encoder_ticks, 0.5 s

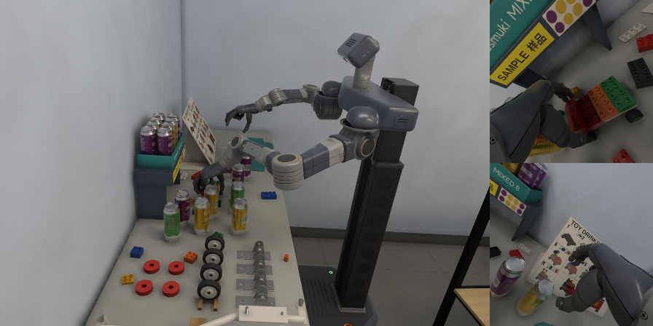R joints 80 89 -85 125 45 -56 58, 494 -270 1038, 37 0 -93, 93 0 37, 73, tips 15 3 124, 24 91 125, 7 91 125, -10 41 66, -21 39 59. L joints 30 81 -96 88 46 -67 68, 581 98 889, 0 1 -100, -100 -1 0, 74, tips 15 -3 125, 24 -92 126, 7 -92 125, -10 -41 57, -22 -41 51. Torso joints 553. Base. Camera 485 1296 1568, -3 -91 -42, -100 0 6
2961,3057,1082,3471,2561,1410,2706,73,15,3,124,24,91,125,7,91,125,-10,41,66,-21,39,59,2392,2967,955,3049,2573,1285,2821,74,15,-3,125,24,-92,126,7,-92,125,-10,-41,57,-22,-41,51,553,0,0,2048

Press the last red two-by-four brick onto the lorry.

2961,3058,1083,3471,2562,1409,2706,73,15,2,124,24,91,125,7,91,125,-10,41,66,-21,39,59,2395,3008,979,3062,2617,1262,2809,73,15,-3,125,24,-91,126,7,-91,125,-10,-40,63,-21,-40,58,552,0,0,2048
